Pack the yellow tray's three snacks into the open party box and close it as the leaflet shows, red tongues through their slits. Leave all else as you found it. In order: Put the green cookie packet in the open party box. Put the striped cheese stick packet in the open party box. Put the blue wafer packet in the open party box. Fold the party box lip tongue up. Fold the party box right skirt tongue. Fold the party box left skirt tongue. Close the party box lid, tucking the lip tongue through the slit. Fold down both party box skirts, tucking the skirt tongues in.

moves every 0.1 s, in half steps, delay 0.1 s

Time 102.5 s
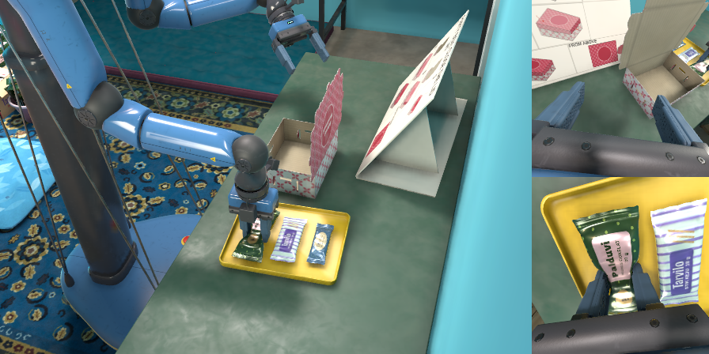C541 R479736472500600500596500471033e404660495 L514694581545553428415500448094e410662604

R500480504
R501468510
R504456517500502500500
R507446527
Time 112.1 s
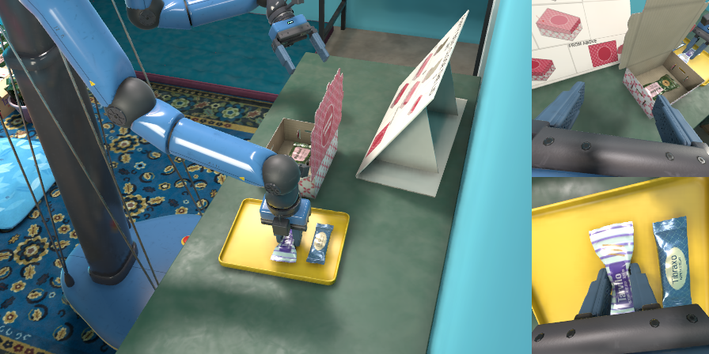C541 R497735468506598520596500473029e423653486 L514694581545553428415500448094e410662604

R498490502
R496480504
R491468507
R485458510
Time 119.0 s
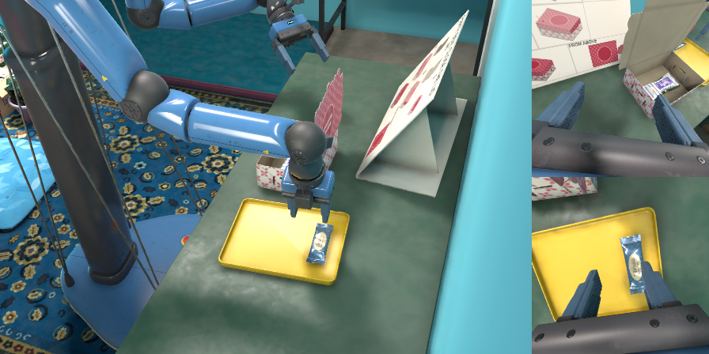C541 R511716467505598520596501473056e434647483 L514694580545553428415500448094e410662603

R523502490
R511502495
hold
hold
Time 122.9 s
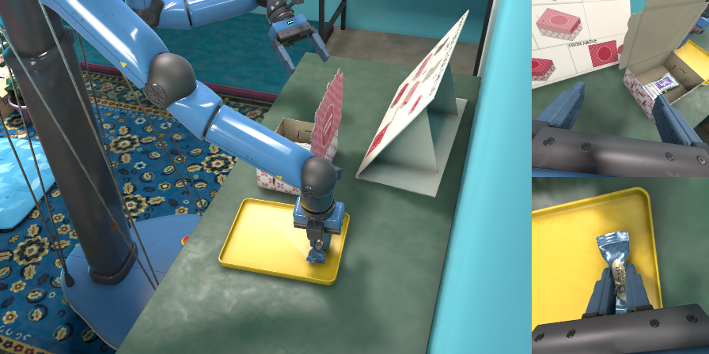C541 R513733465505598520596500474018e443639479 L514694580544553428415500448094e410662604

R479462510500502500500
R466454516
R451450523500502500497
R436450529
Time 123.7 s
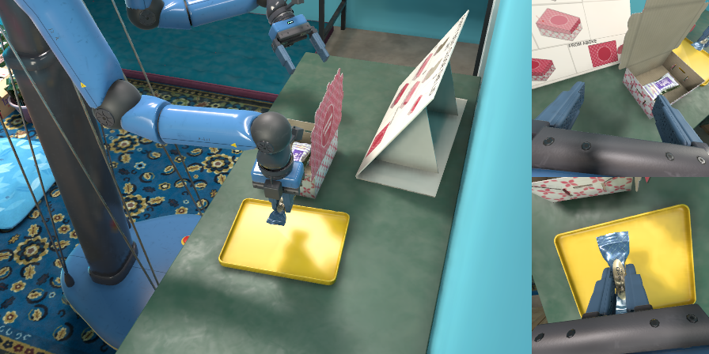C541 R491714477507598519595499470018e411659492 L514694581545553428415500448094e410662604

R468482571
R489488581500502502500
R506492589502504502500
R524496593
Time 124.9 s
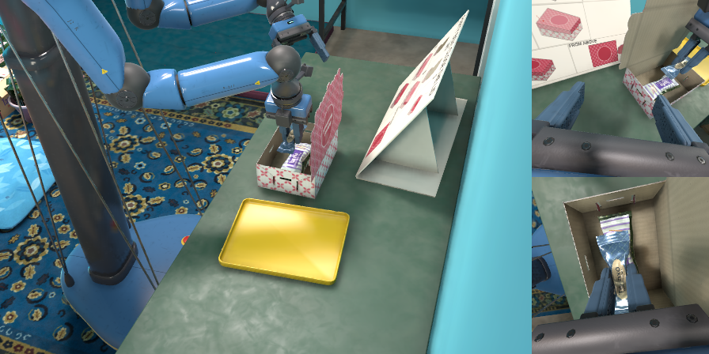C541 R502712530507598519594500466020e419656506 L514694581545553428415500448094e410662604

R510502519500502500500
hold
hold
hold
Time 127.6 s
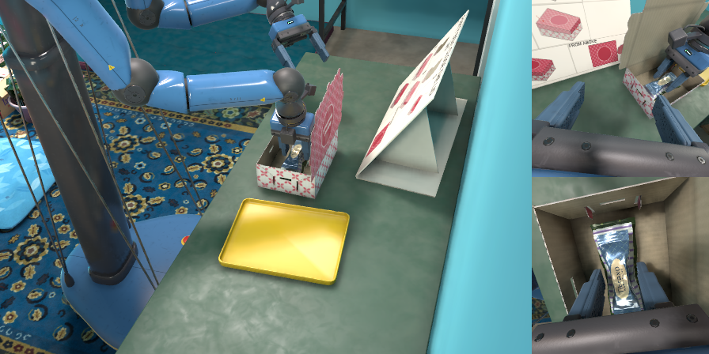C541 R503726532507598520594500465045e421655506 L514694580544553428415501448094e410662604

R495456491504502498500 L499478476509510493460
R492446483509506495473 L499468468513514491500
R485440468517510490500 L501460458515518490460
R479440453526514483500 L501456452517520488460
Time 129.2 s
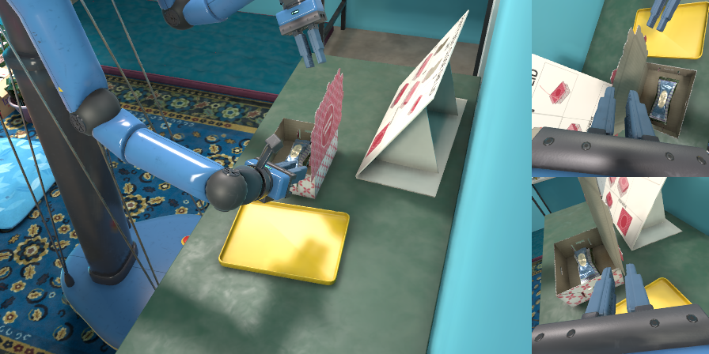C541 R504701486554542573580500441018e408659487 L516666530526579444414545524018e438659593

R511498505498480500500 L512502461516514516500
R506498505498488500500 L514504479514506524500
R502498502500494500500 L513506491511502527500
L513506495509500525500
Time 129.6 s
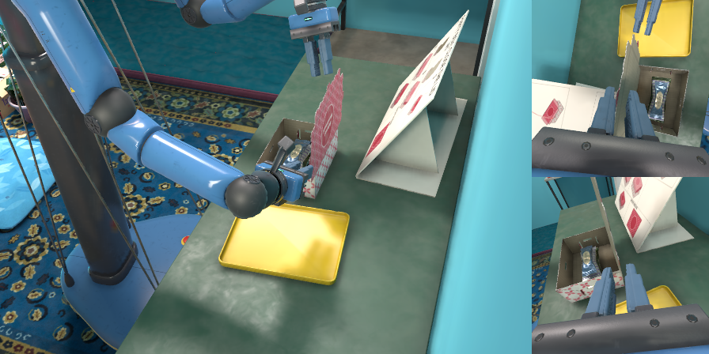C541 R506701487546542578586499449018e414657483 L519667524509587452410528534018e451653585

L508504497506500519500
L504502498505500513500
hold
hold
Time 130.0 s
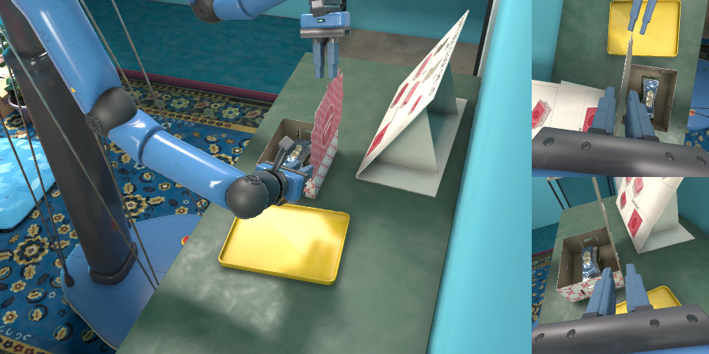C541 R506701487546542578586499449018e414656483 L520668523500589455408517535018e456649583

hold
hold
R503500508500500502500 L502506500
R506500515 L502514500
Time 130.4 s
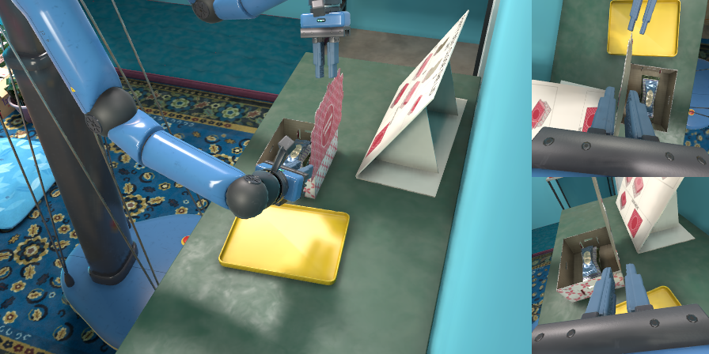C541 R506701488546542578586500449018e414656483 L520668523500589455408518535018e456650583

R510500519 L504520500500500502500
R512500523 L504522498
R510500521 L502518498
R507500513 L500514500
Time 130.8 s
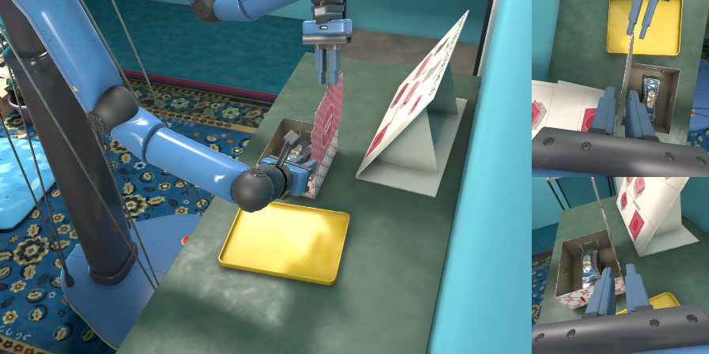C541 R509701492546542578586500449018e415657485 L521673523499589455408517535018e455650584

hold
L500500500
R498498500500500500482 L500498500500500500482
hold
R500500500 L500500500
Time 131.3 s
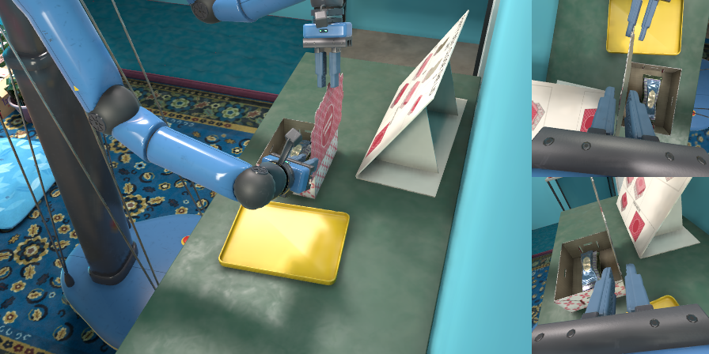C541 R509701493546542578586500449018e415657485 L521674523499589455408517535018e455650584

hold
hold
hold
R500500500500502500500 L500500500500500498500
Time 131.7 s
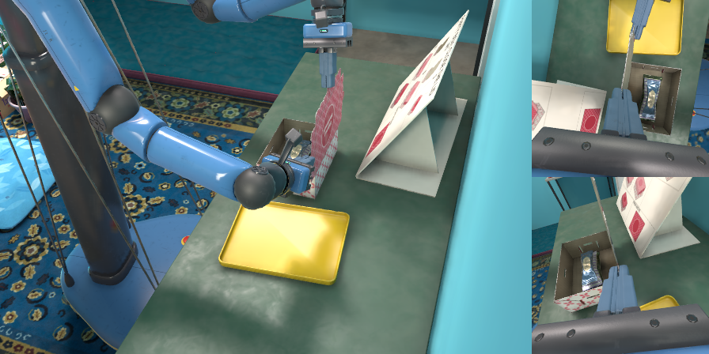C541 R509701493546542578586500449000e415657485 L521674523499589455408517535000e455650584

R500500500500508500500 L500500500497500492500
R498500502500516500500 L498500502494500485500
R498500502498526500500 L496500502490500477500
R498500502500534500500 L498500502489500469500
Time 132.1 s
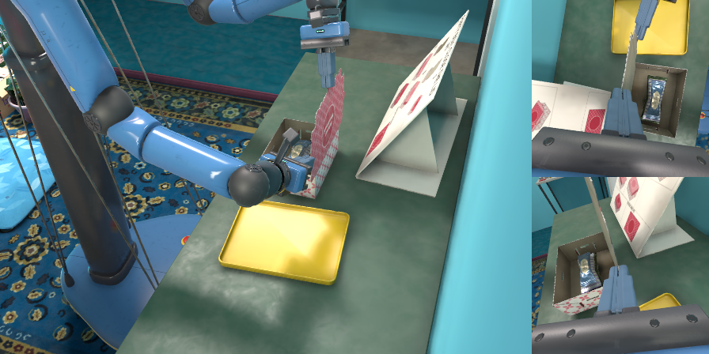C541 R509701493555543572580500440000e409659488 L521674523509587451410528534000e450653586

R498500504500536500500 L498502502488500464500
R498500504498536500500 L498502502488500464500
R498500502500538500500 L498502500488500466500
R500500502500538500500 L498502500488500466500
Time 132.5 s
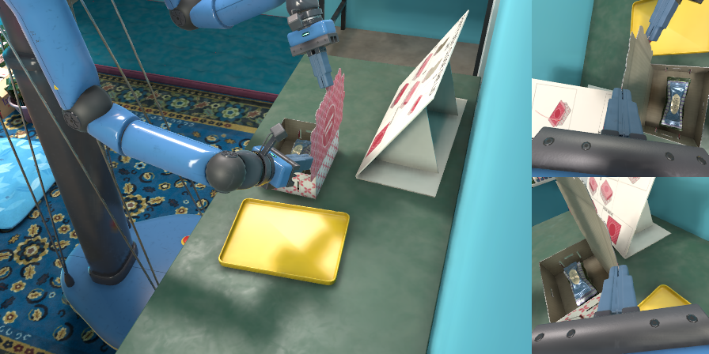C541 R509701493572542554560500420000e396662496 L520674523531576443421554530000e437659592

R500500502500536500500 L498502500488500466500
R498500502500536500500 L498502500488500466500
R500500502500536500500 L498502500488500466500
R500500502500534500500 L498502500488500466500
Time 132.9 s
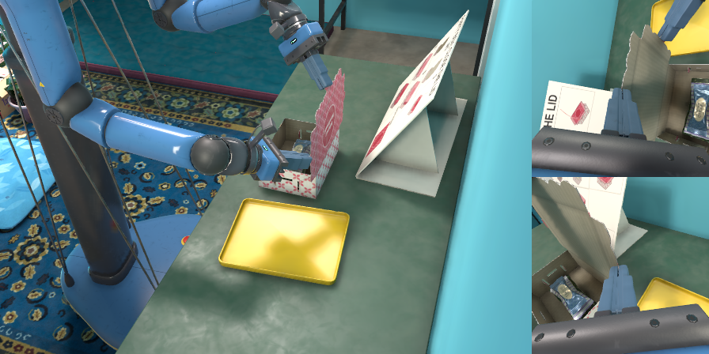C541 R509701493585542532535501406000e385662501 L520674524549560437438575523000e425662599

R498502504500528500500 L498502500491500473500
R500500502500520500518 L500502500494500481518
R500500502500510500500 L500502500497500490500
hold
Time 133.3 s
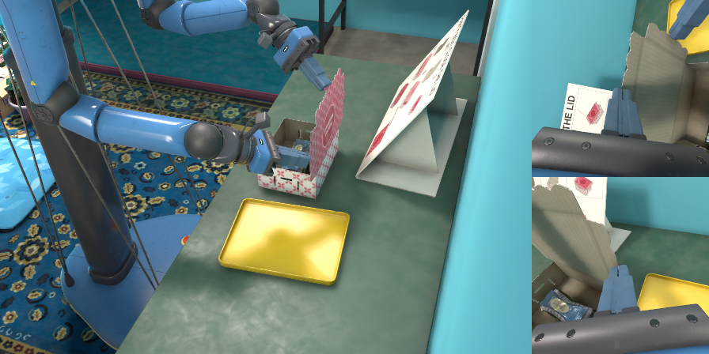C541 R508701494589542518520500402000e380662502 L520674524557548434450585519000e419662602

hold
hold
hold
L500498500500500502500
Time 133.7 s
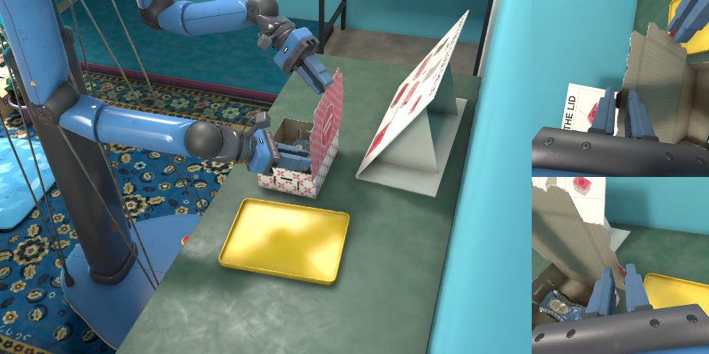C541 R508701494589542518520500402018e380662502 L520675524557548434450585519018e419662602

R498500498500492500500 L498496500501500508500
R496500496500484502500 L496494500504500515500
R493500493500474502500 L496492502509500525500
R491500491500466500500 L496490504512500534500
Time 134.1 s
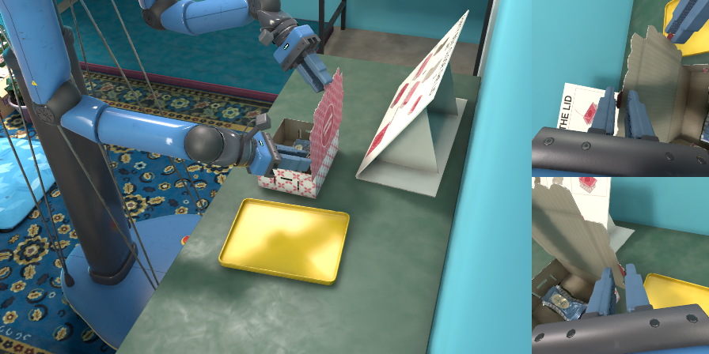C541 R507701493586543528531500405018e382662502 L519674524551557436441578522018e422662600

R493500491500462500500 L498488502514500536500
R499500492500462500500 L500492500514500536500
R501500492500462500500 L502492498512500536500
R503500492500462500492 L504492496512502536492
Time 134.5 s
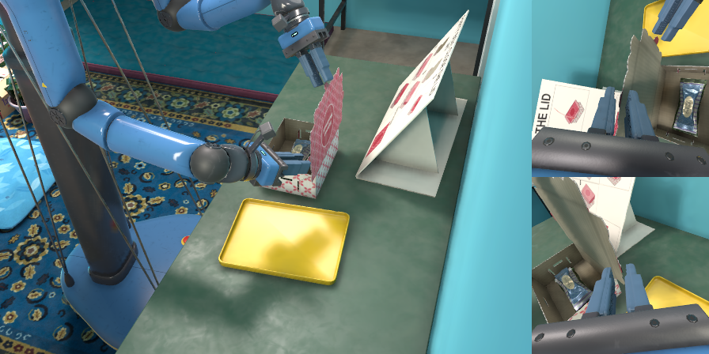C541 R506701491574543552557500418018e393662497 L519671524534574442423557528018e435659593

R505498492500462500500 L506494497512502534500
R505498492500462500500 L508496499512500534500
R507498495500462502500 L508498499513500532500
R510500497500462502500 L508498497511500529500
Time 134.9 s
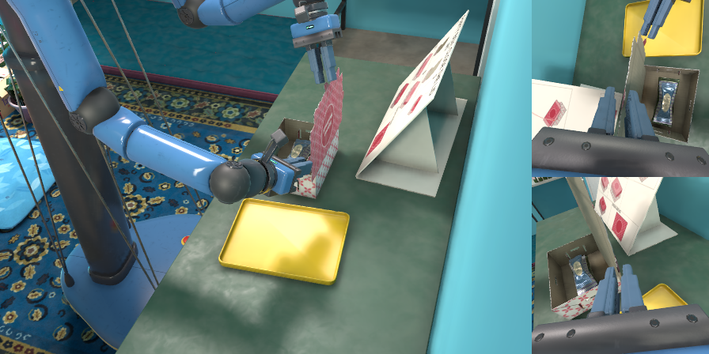C541 R508701490556542571578500438010e407659488 L521671523513586450412533533010e449654587

R510500497500462500500 L508498497511500527500
R508500497500464500500 L508498497511500527500
R506500497500470500500 L506498497508500521500
R504498496500478502500 L504498498504500515500
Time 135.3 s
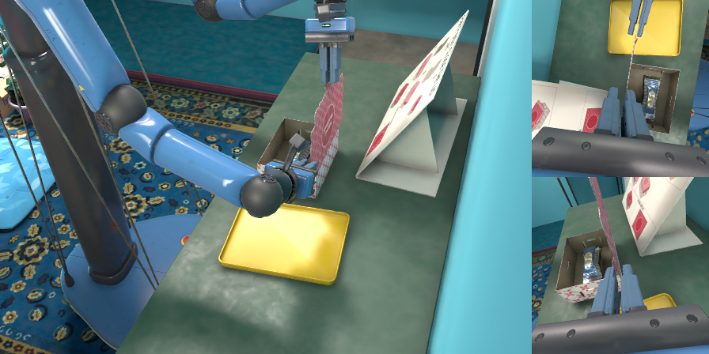C541 R510701489536542583592500460010e423652479 L522670523496590457407512535010e459648582

R502498498498488502500 L500498500503500508500
hold
hold
hold
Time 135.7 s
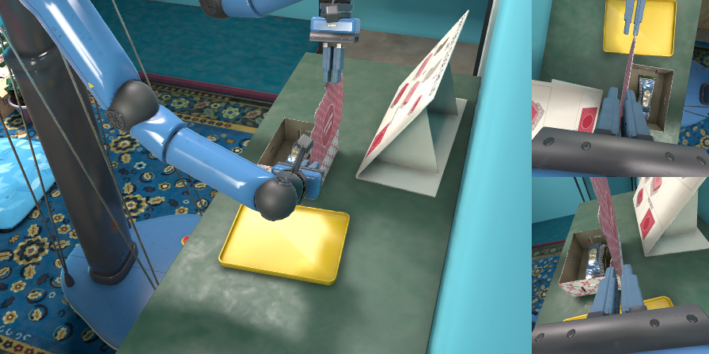C541 R510701489531543585594501465010e426650477 L523670523492590458407508535010e461646581

L498500502498500498500
R500500500 L496502502
L496504504498500496500
L496506504
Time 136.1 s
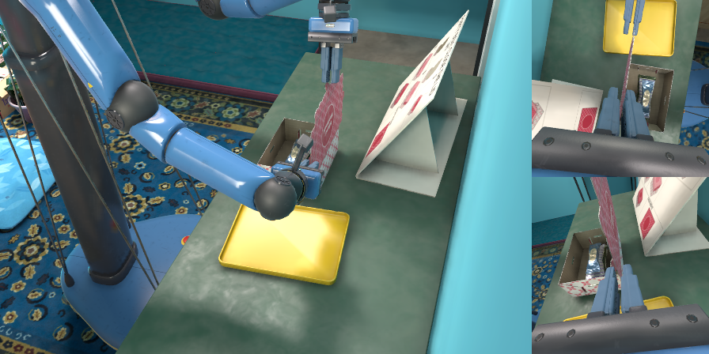C541 R510701489531543585594501465010e426650477 L522671523494590457407511535010e459647582

L494508503
L494510501
L496510502
L496510502
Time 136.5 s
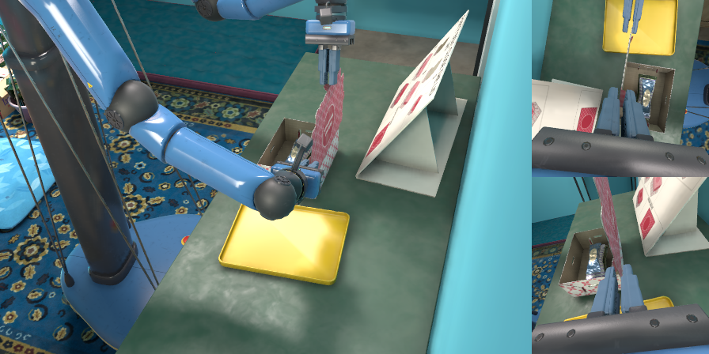C541 R510701489531543585594501465010e426650477 L521673524495590457407511535010e458648583

L498512500
L498512500
L498514500
L500516500
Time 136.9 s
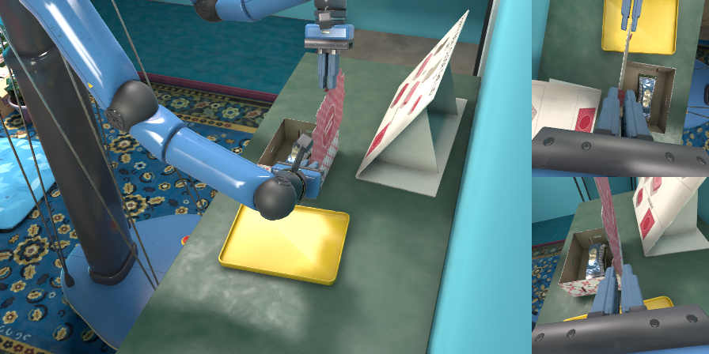C541 R510701489531543585594501465010e426650477 L520675524495590457407511535010e457649583

L500512500
L500508500
hold
hold
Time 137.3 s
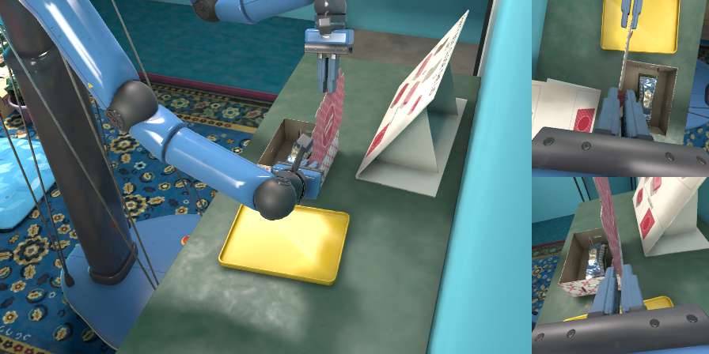C541 R510701489531543585594501465010e426650477 L521678524494590457407511535010e456650583

L500500500500500498495
L500500500500500498495
L500500500500500500495
L500498500
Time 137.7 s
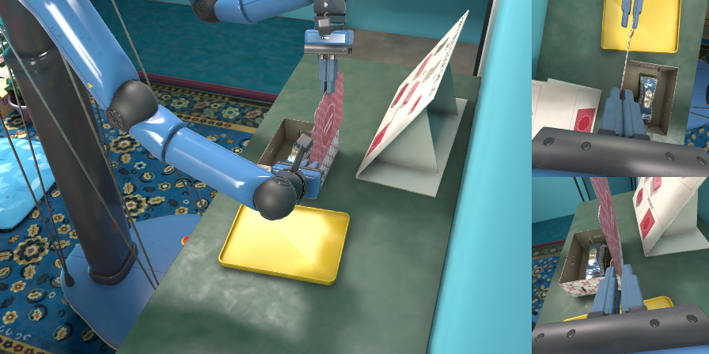C541 R510701489531543585594501465010e426650477 L521678524495590457407512535002e456650583

hold
hold
hold
hold
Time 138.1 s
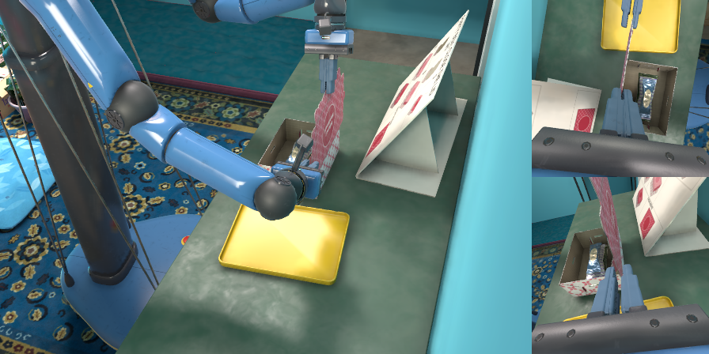C541 R510701489531543585594501465010e426650477 L521678523495590457407511535002e456650583

hold
hold
hold
hold
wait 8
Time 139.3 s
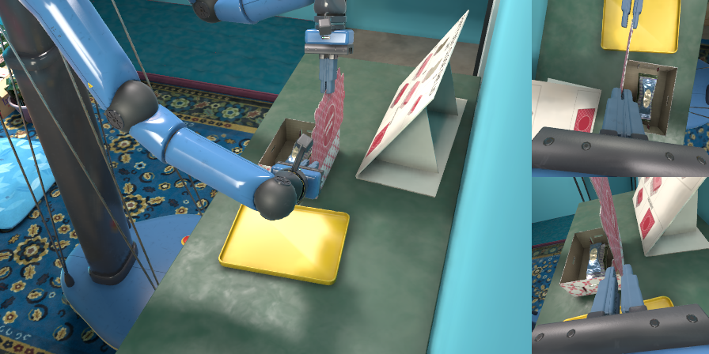C541 R510701489531543585594501465010e426650477 L521678523495590457407511535002e456650583

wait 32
R502498500500500496500
R504498502499500494500
R505500507498500496500
R503500510500500496500
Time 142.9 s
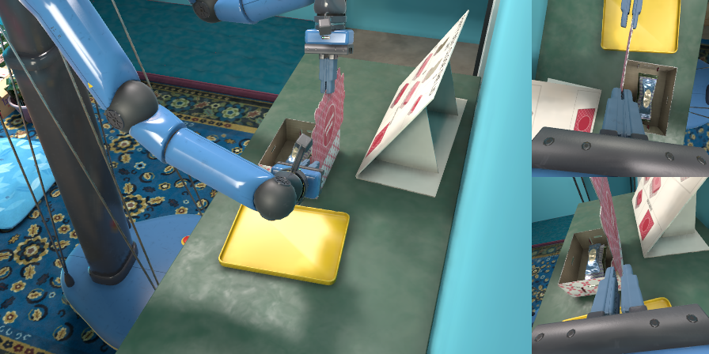C541 R511701489533543584594498465010e426650478 L521678523495590457407511535002e456650583

R499498510
R497500510
R497500512
R499500512
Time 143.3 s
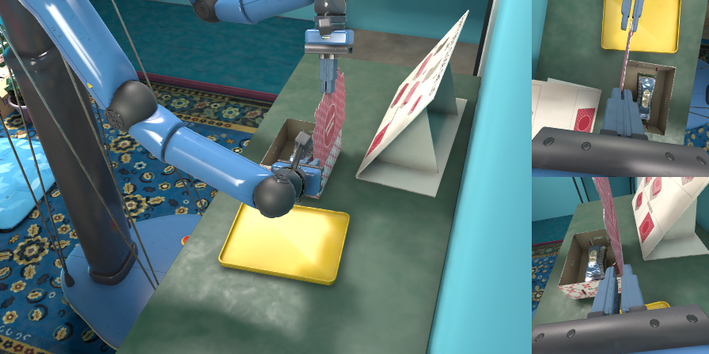C541 R511701491533542585594497465010e425651479 L521678524495590457407511535002e456650583

R501500512
R503500512
R503500512
R503498512
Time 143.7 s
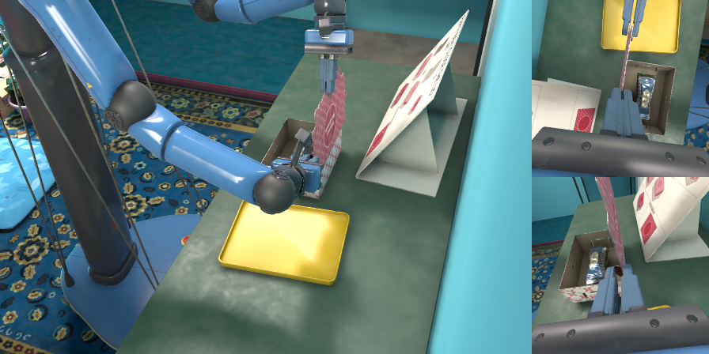C541 R511701494533542585594497465010e424652480 L521678524495590457407511535002e456650583

R503498512
R503500510
hold
hold
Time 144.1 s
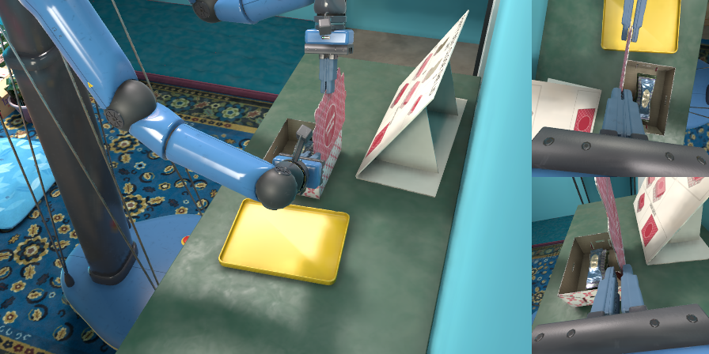C541 R512701496533542585594497465010e424652481 L521678524495590457407511535002e456650583

R500498498500500500490
hold
R500500500
hold
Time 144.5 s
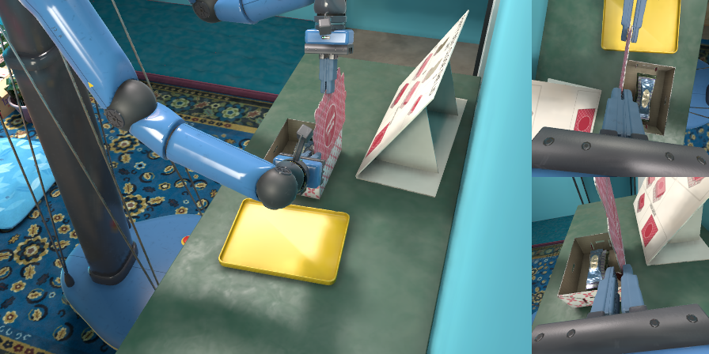C541 R512701496533542585594497465009e425652481 L521678523495590457407512535002e456650583

hold
hold
hold
hold
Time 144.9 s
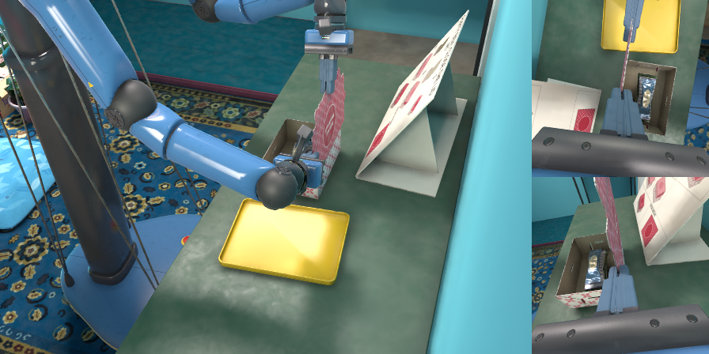C541 R512701496533542585594497465001e425652481 L521678523495590457407511535002e456650583

hold
L500498502500500500526
hold
hold
hold
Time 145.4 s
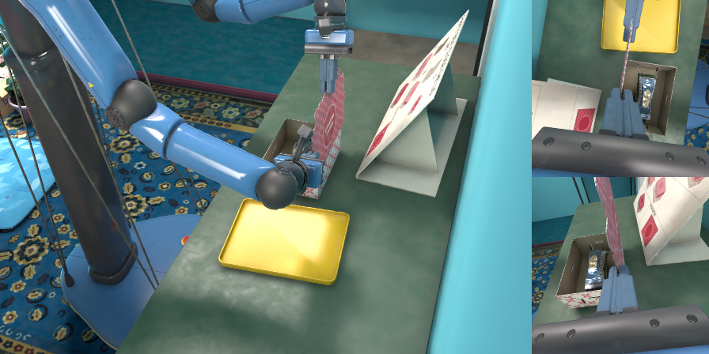C541 R512701496533542585594497465001e425652481 L521678524495590457407511535018e456650583

hold
hold
L498496500500500498500
L498490500498500496500
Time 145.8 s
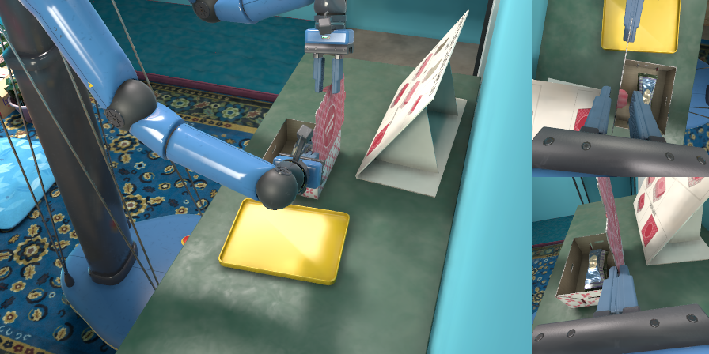C541 R512701496533542585594497465001e425652481 L521677524495590457407512535028e456650583

L502482504498500496500
L507474513499500494500
L513474530499498494490
L523480549500494496500
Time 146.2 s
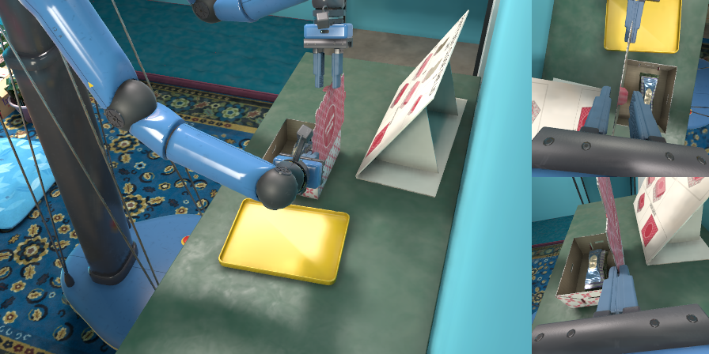C541 R512701496533542585594497465001e425652481 L521673526499590456407516534028e456650585

L533492566502492500500
L540506581506490505500
L541522585507490507500
L535538582507490507500
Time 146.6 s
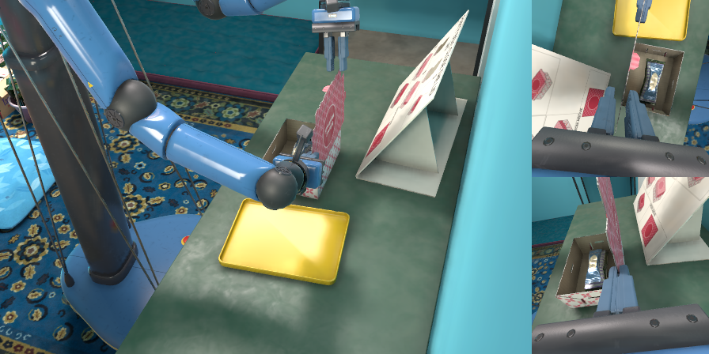C541 R512701496533542585594497465001e425652481 L529673541501591458405514529018e459649590

L526554573507490507500
L516570560507490507500
L507580547505490507500
L503582532506492505500
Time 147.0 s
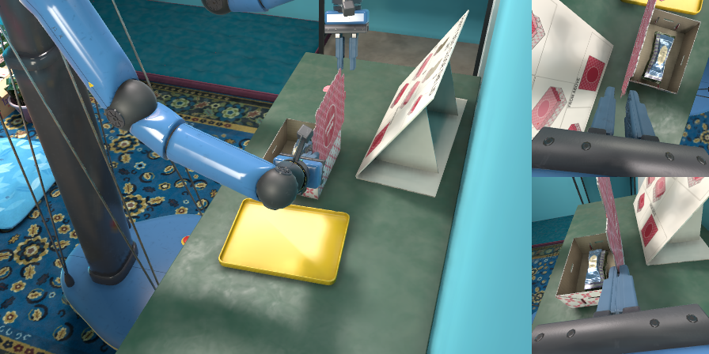C541 R512701496533542585594497465001e425652481 L534686556498593462403507522018e459650595

L500576518504494502500
L499564510
L498548504502498500500
L500530500
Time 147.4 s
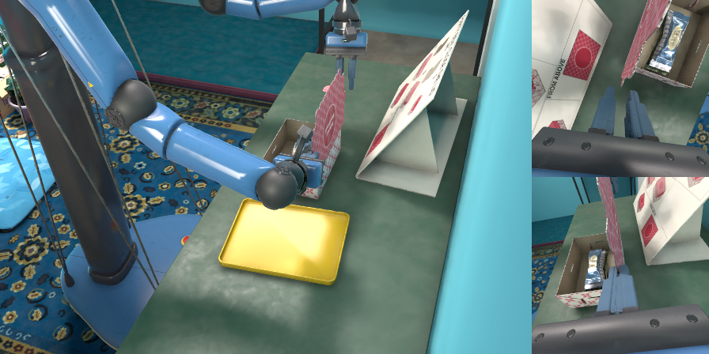C541 R512701496533542585594497465001e424652481 L535702560497593464402505519018e458651596

L500516498
hold
hold
hold
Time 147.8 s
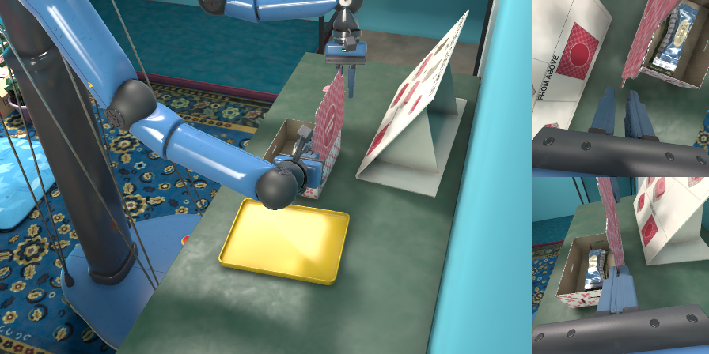C541 R512701496533542585594497465001e425652481 L535705559498594465402504518018e458651596

hold
hold
L500498502
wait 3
L501500494500502500500
L501500490
